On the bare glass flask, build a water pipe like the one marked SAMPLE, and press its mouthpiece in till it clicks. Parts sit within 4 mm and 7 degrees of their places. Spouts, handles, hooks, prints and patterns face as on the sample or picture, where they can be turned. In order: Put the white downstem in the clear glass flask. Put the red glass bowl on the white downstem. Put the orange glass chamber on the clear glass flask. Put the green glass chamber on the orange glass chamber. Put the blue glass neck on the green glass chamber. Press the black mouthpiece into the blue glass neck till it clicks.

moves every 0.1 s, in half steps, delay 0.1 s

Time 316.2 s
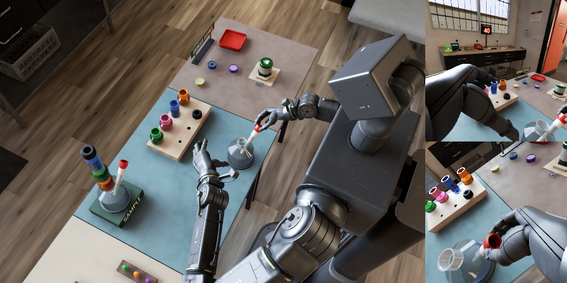C558 R542784443432555451471542586022t513521604i520555605m506556605r491536547l482535543e648743414 L500748394539564566569526433080t513510603i518411604m503410605r489410602l476412586e493724275

Rt500499500i500501500m500501500
Rt500499500i500502500m500502500
Rt500499500i500503500m500502500
R501498499t500498500i500503500m500503500
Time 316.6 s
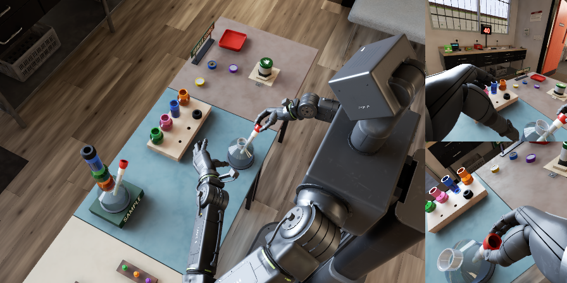C558 R542784443432555451471542586026t512519604i520557606m506558606r491536547l482535543e648743414 L500748394539564566569526433080t513510603i518411604m503410605r489410602l476412586e493724275

R504494502t500492500i500509500m500508500r500499503l500499503
R508490506t500487500i500513500m500513500
R515484511t500490500i500512500r500499506l500498505
R522478518r500499504l500500503
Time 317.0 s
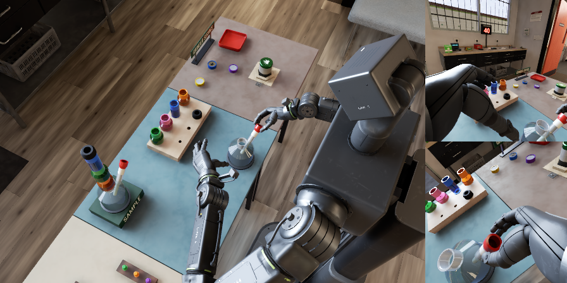C558 R542783443432555451471542586041t512512604i520565606m506566606r491535549l482534545e648743414 L500748394539564566569526433080t513510603i518411604m503410605r489410602l476412586e493724275

R524466535503500500500r500500503l500500502
R517458552506500500500r500500502l501500501
R483458571511502501500l501500501
R446464586515504502500e448520562
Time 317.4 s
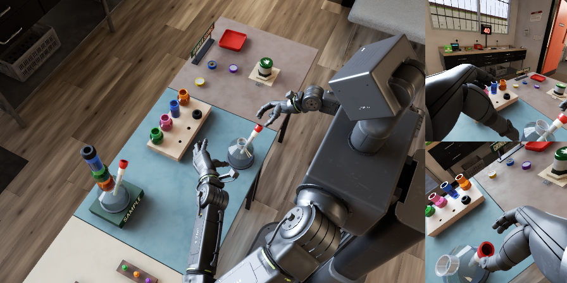C558 R546779448432555452472541587053t512507604i520572606m506572606r491534553l481534548e651739418 L500748394539564566569526433080t513510603i518411604m503410605r489410602l476412586e493724275

R414476590518506502500r500500501l500500501e414538563
R398488586520508501500e396544558
R388498579521508500500
R383506573523508501500
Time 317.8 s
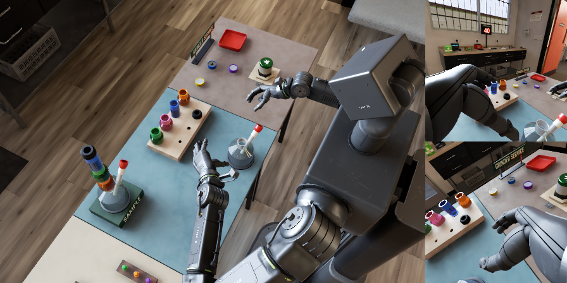C558 R534774464430559459473532591053t512507604i520572606m506572606r491534555l482533549e640744429 L500748394539564566570526433080t513510603i518411604m503410605r489410602l476412586e493724275

R380514564523508501500l501500501
R378520558523508501500r500499501
R377526554523508501500
R375530553523508501500
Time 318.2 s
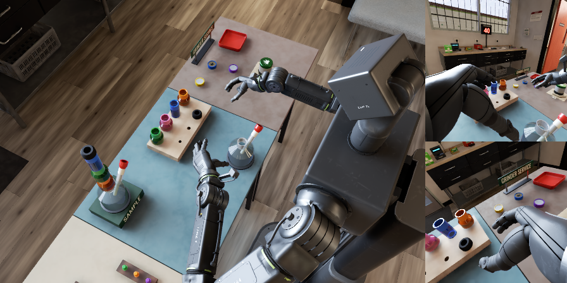C558 R516776475429563468477522595053t512507604i520572606m506572606r491534555l482533550e618751434 L500748394539564566570526433080t513510603i518411604m503410605r489410602l476412586e493725275

R374534548523508501500
R376538541521506500500
R384540532518506500500
R392540524517504501500
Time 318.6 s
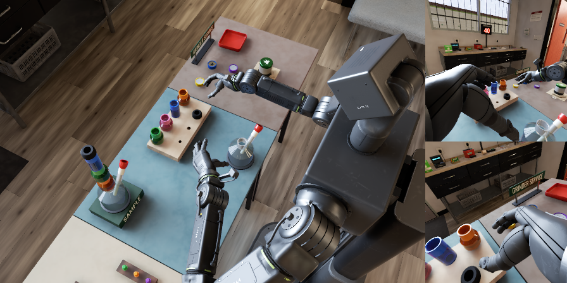C558 R492782486427566480481508598053t512507604i520572606m506572606r491533556l482533550e595752435 L500748394539564566570526433080t513510603i518411604m503410605r489410602l476412586e493725275

R409536509511504501500
R425530497
R444524491504502499500
R461516489
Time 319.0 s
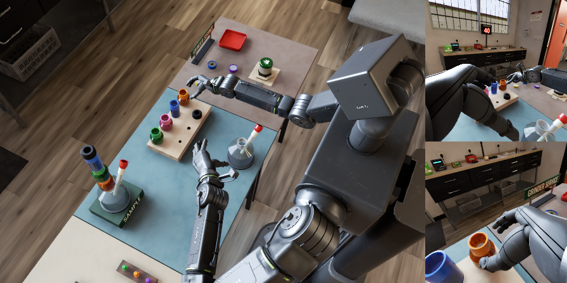C558 R475789490427567487483501599053t512507604i520572606m506572606r491533556l482533550e575748434 L500748394539564566570526433080t513510603i518411604m503410605r489410602l476412586e493725275

R479510492
hold
hold
hold
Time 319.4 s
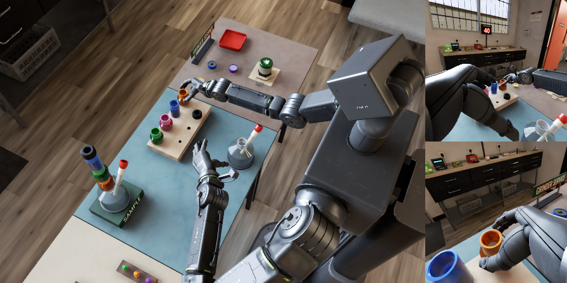C558 R470792488427567488484500599053t512507604i520572606m506572606r491533556l482533550e569746432 L500748394539564566570526433080t513510603i518411604m503410605r489410602l476412586e493725275

Rt500503500i500499499m499497499
Rt500509500i500493499m499491499
R501496499t500512500i500489500m500488500
Rt500511500i500487500m500488500
Rt500502500i500498500m500499500
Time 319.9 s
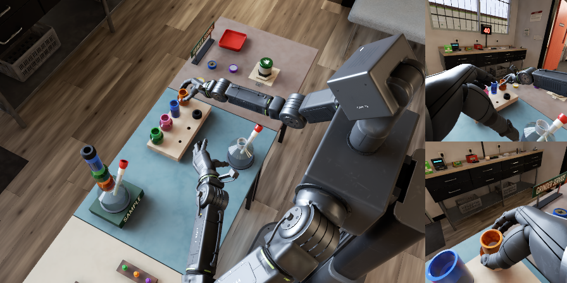C558 R470791488427567488484500599039t512514604i520566605m505564605r491533556l482533550e569746432 L500748394539564566569526433080t513510603i518411604m503410605r489410602l476412586e493724275

R503498500t501510498i499497499m500497498r500501498l500500499
Rt502521494i499493498m500492496r500500497l500500498
Rt503526492i499488498m500488496
R501496499r500500498l501500498
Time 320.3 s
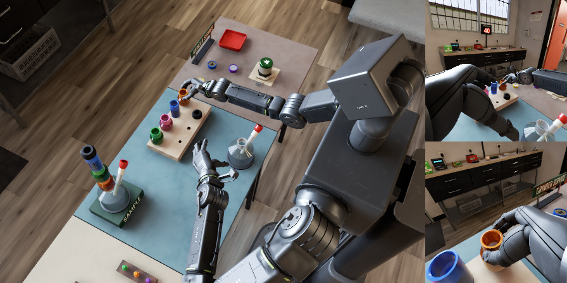C558 R470791488427567488484500599031t513518604i520562605m505562605r491534554l482533549e569746432 L500748394539564566569526433080t513510603i518411604m503410605r489410602l476412586e493724275

R501486499t502525492i498486497m499485496r500500498l501500498
R501472499r500500498
R503450500r500500498l500500498e515502511
R506432497499498501500t502526491r500500498l500500498
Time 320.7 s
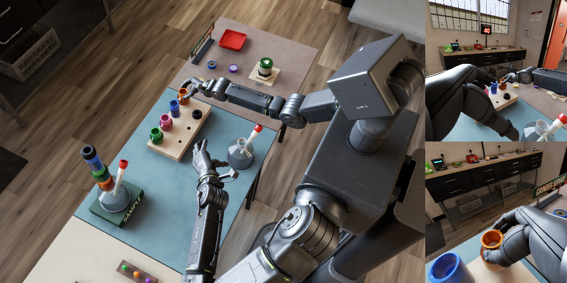C558 R470790488427567488484500599030t513519604i520561605m505561605r492534552l483533547e569746432 L500748394539564566569526433080t513510603i518411604m503410605r489410602l476412586e493724275

R521414484499490501500
R537406467500478500500r500500498l500500498
R555406445501468501500
R566414430501462501500
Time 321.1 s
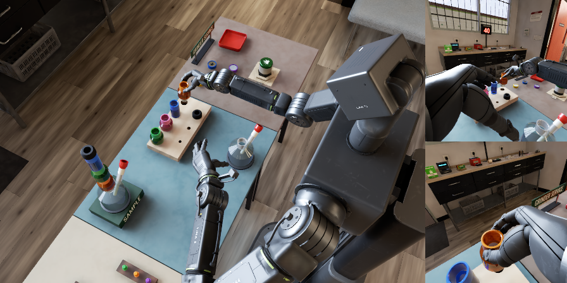C558 R472777486427567485479500598029t513519604i519561605m505561605r492533550l482534545e576748435 L500748394539564566569526433080t513510603i518411604m503410605r489410602l476412586e493725275

R577424421499458501500
R580430415499454501500t501526491r500501499l500501499
R581436411500452500500
R583442410500450500500
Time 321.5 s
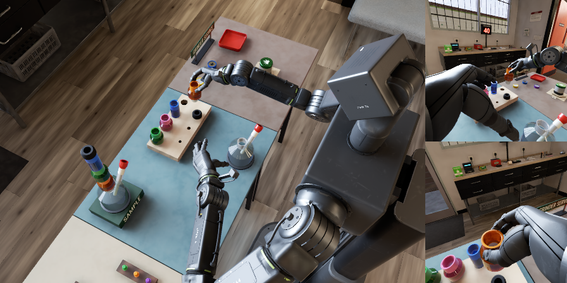C558 R484763474432567469458500591029t513519604i519561605m505561605r492534548l482534544e594749441 L500748394539564566569526433080t513510603i518411604m503410605r489410602l476412586e493724275

R583450410500450500500e595462546
R584456408497450500500e593456543
R585462406497452500500r500501499l500501500e589452539
R586468404497452500500e585452532
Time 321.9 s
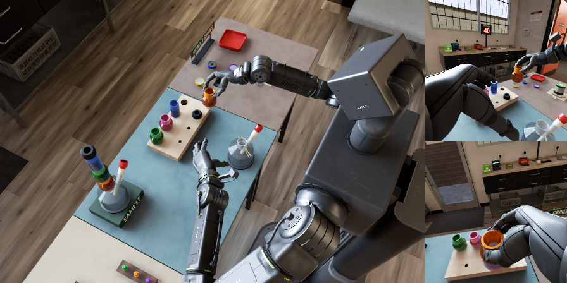C558 R498754458444567452435499576029t512519604i519561605m505561605r492534548l482534543e611744447 L500748394539564566569526433080t513510603i518411604m503410605r489410602l476412586e493724275

R586478401500454500500
R586490401500454500500
R580506407499458501500
R573522416499462501500
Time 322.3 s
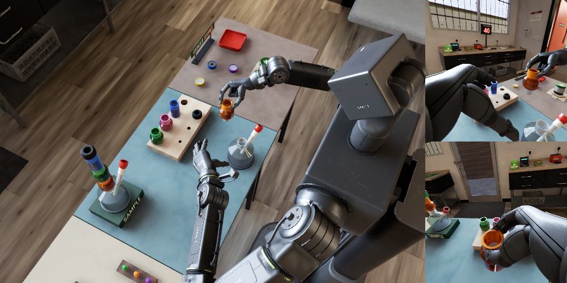C558 R513750441459567439417500556029t512519604i519561605m505561605r492535547l481535543e625737451 L500748394539564566569526433080t513510603i518411604m503410605r489410602l476412586e493724275

R556536434499470501500
R540544451500476500500
R523546472499484499500
R512540487
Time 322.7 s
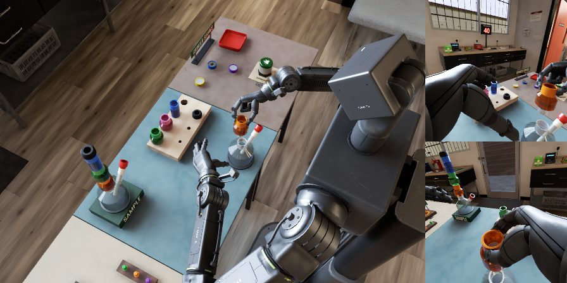C558 R523754429470567432408499540029t512519604i519561605m505561605r492535547l481535543e633732451 L500748394539564566569526433080t513510603i518411604m503410605r489410602l476412586e493724275

R504526496
hold
hold
hold
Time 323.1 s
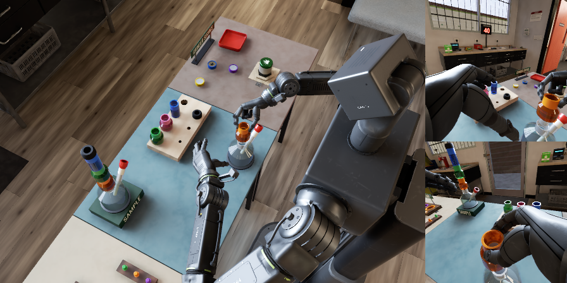C558 R525761427474567430406500535029t512519604i519561605m505561605r492535547l481535543e634733450 L500748394539564566569526433080t513510603i518411604m503410605r489410602l476412586e493724275

hold
R501502499506500500500
R502506496510500499500
R502510496510500499500
R502510496507500499500
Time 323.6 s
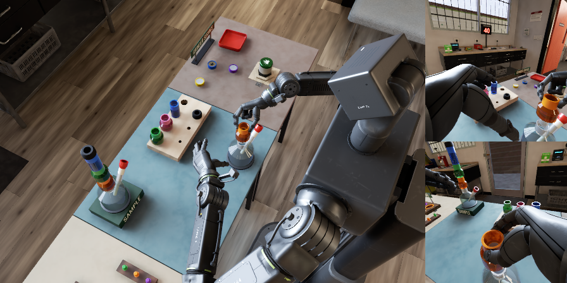C558 R525761427474568432406500535029t512519604i519561605m505561605r492535547l481535543e634733450 L500748394539564566569526433080t513510603i518411604m503410605r489410602l476412586e493724275

R503512497506500500500
R503512497
R501512499
R501512499
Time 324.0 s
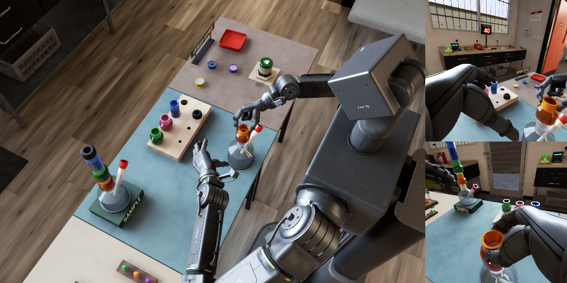C558 R526764426474571434406498535029t512519604i519561605m505561605r492535547l481535543e634734449 L500748394539564566569526433080t513510603i518411604m503410605r489410602l476412586e493724275

R501512499
R501512499
R501512499
R501512499
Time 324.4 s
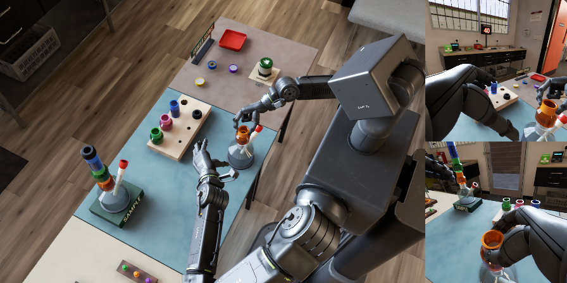C558 R526766426474571435406498535029t512519604i519561605m505561605r492535547l481535543e634734449 L500748394539564566569526433080t513510603i518411604m503410605r489410602l476412586e493724275

R501514499
R501512499
R501508499
hold
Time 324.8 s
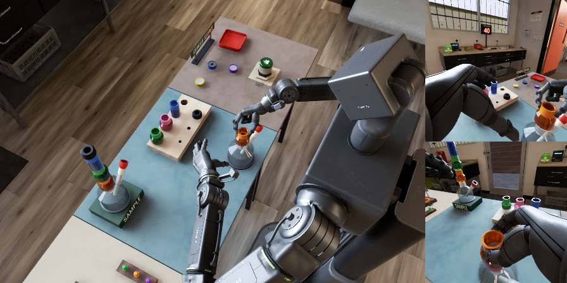C558 R526768426474571435406498535029t512519604i519561605m505561605r492535547l481535543e634735448 L500748394539564566569526433080t513510603i518411604m503410605r489410602l476412586e493724275

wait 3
R501500499t501513497i500493499m500492498
R501502499t501500500i500499500m500499500
Rt500499500i500501500m500501500
Rt500499500i500502500m500502500
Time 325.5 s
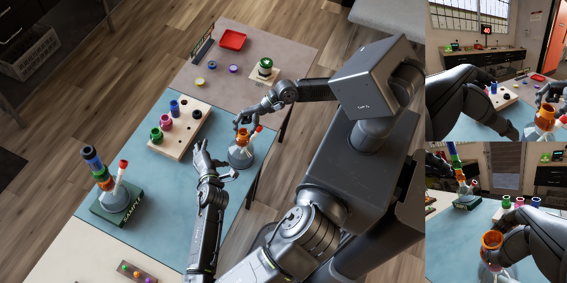C558 R525769426474571435406498535031t512518604i520561605m505562606r492535547l481535543e634735448 L500748394539564566569526433080t513510603i518411604m503410605r489410602l476412586e493724275

R503498497t499499500i500502500m500502500
R501496499t499498500i500503500m500503500
R501492499t500491500i500508500m500508500r500499503l500498502
R503488500t501490500i500509500m500509500l500499502
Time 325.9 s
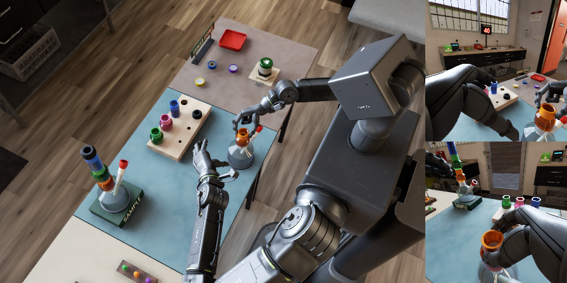C558 R526769426474571435406498535037t511515604i519565605m505565606r492535547l481535543e634735448 L500748394539564566569526433080t513510603i518411604m503410605r489410602l476412586e493724275

R505478506i500506500m501506500r500499506l501498504
R508468517499500499500t501497500l500500503
R504452531495504494500l500500502
R495436542492508488500r500500502l500500501
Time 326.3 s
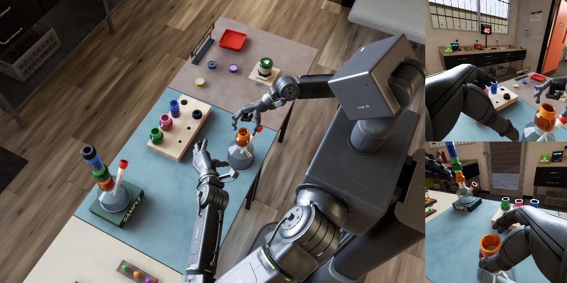C558 R526766427474571435406499535053t512506604i520572605m505572606r492534553l482533547e634733449 L500748394539564566569526433080t513510603i518411604m503410605r489410602l476412586e493724275

R463428549487516479500r500500502l501499503
R429428550483522472500
R397444544483528467500
R379460536489530464500
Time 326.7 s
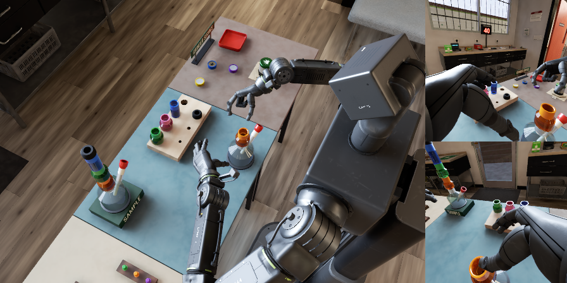C558 R519754436477569431411514544053t513506604i520572605m506572606r492534555l482533550e627731456 L500748394539564566569526433080t513510603i518411604m503410605r489410602l476412586e493724275

R368480527496530463500e330514518
R366494518505530463500e329484522
R368508511515530465500e336460521
R371522508524530470500e343444514
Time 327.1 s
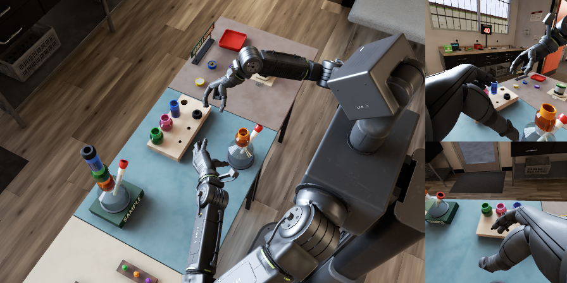C558 R497751441481571433425534557053t513507604i520572605m506572606r492534555l482533550e600733460 L500748394539564566570526433080t513510603i518411604m503410605r489410602l476412586e493725275

R374536506531530475500e353442500
R375548504536530484500e361452480
R380560500537532494500e375478453
R384570496538534504500e388500431
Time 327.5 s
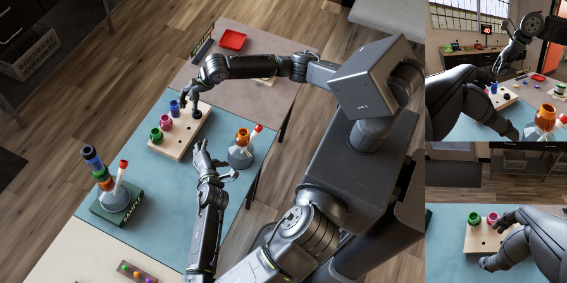C558 R475758443482584449442533575053t513507604i520572605m506572606r492534555l482533550e574724461 L500748394539564566570526433080t513510603i518411604m503410605r489410602l476412586e493725275

R393582491535534512500
R403592490533532519500
R419596487530530521500
R434596486526526523500
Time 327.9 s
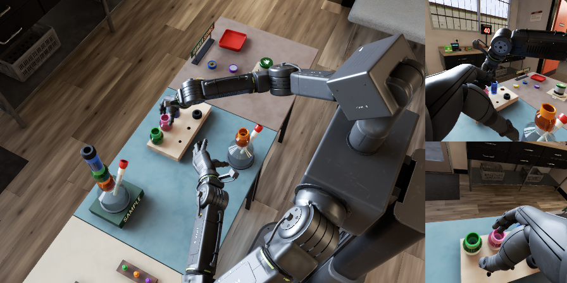C558 R455772444469590471457514589053t513507604i520572605m506572606r492534555l482533550e557725448 L500748394539564566570526433080t513510603i518411604m503410605r489410602l476412586e493725275

R453588486519518518500
R471580488511510512500
R485564489505504506500
R493548493
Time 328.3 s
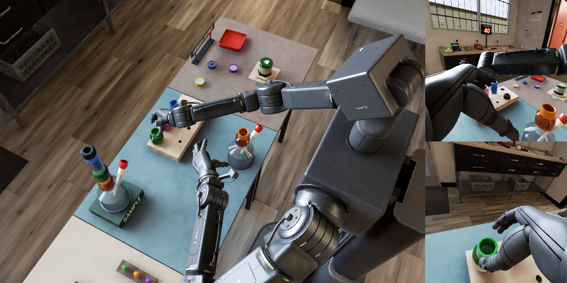C558 R446786442458589484466501594053t513507604i520572605m506572606r492534555l482533550e547728433 L500748394539564566570526433080t513510603i518411604m503410605r489410602l476412586e493725275

R500528494501500501500
hold
hold
hold
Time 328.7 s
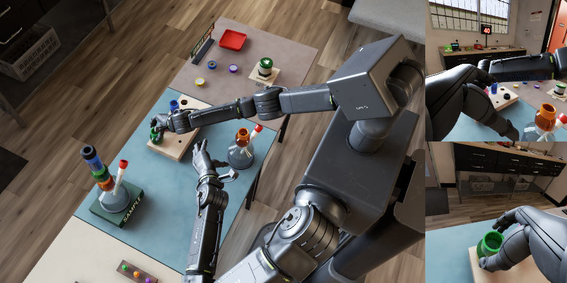C558 R445791442457589485467500594053t513507604i520572605m506572606r492534555l482533550e544728427 L500748394539564566570526433080t513510603i518411604m503410605r489410602l476412586e493725275

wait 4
R506498500
hold
hold
hold
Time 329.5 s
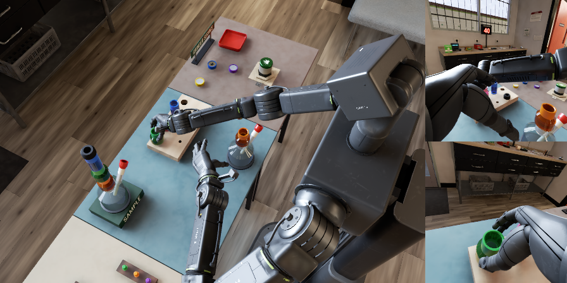C558 R445791442457589485466500594053t513507604i520572605m506572606r492534555l482533550e545729428 L500748394539564566569526433080t513510603i518411604m503410605r489410602l476412586e493725275

Rt500503500i500498500m500497500
Rt500509500i500492500m500491500
Rt500512500i500488500m500488500
R504500502t500511500i500488500m500488500
Rt500503500i500499500m500498499
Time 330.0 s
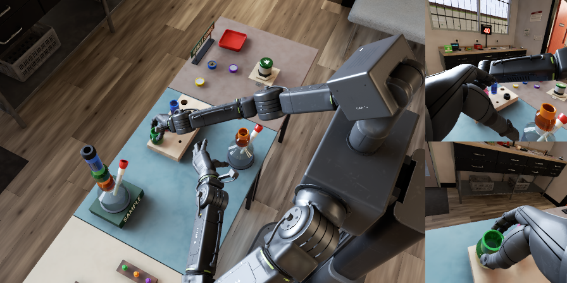C558 R445791442457589485466500594038t513514604i520565606m506565606r492534555l482533550e545729428 L500748394539564566569526433080t513510603i518411604m503410605r489410602l476412586e493725275

Rt501511498i500497499m500495498r500500499l500500499
Rt501522494i499492498m499491496r500500497l500500498
R503498500t502526492i499488497m499487496
R503496500i499488497l501500498
